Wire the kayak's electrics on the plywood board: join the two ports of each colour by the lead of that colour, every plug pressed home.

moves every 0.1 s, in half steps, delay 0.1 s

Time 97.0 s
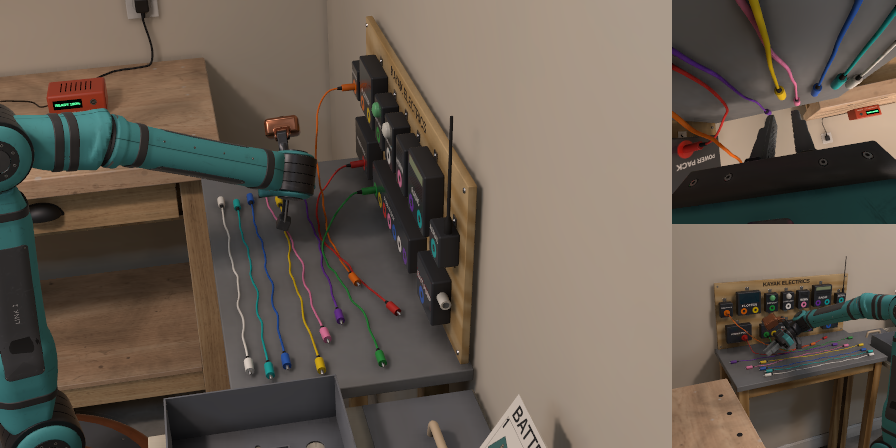C531 R464761716483556581402500480022

R498514500
hold
hold
R498498498
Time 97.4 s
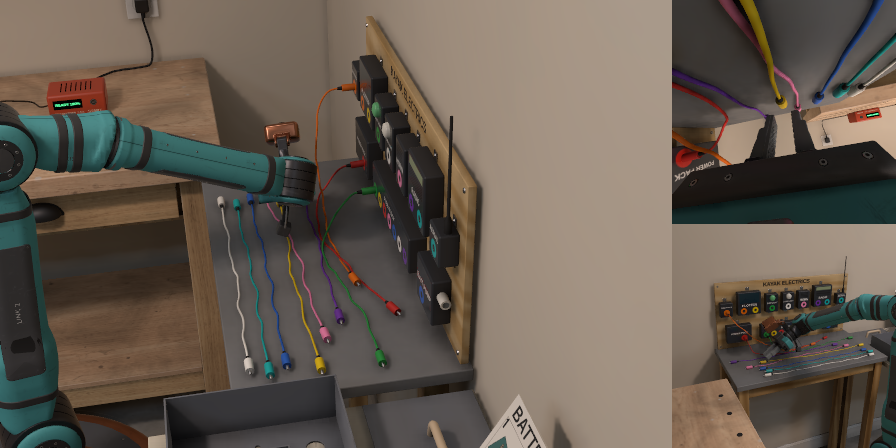C531 R464763717483557581402500479022

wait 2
R497504504
R496510510
R494520515
R494526515
R494528511
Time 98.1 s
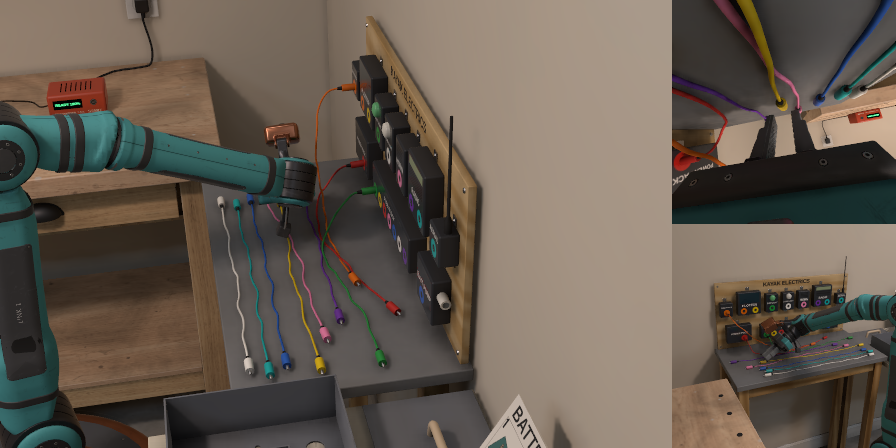C531 R464765718483557580402500479022

R497524506
R498516502
R498508500
hold
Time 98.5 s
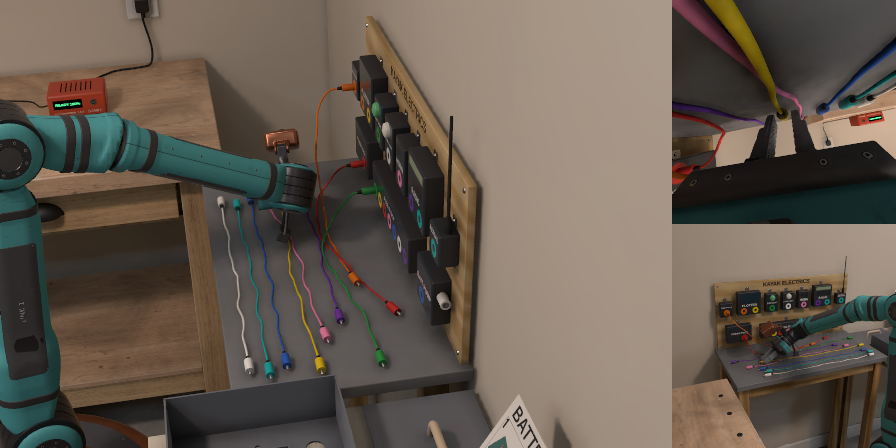C531 R463769719483557581402500479022

R498498500500500500478
hold
hold
hold
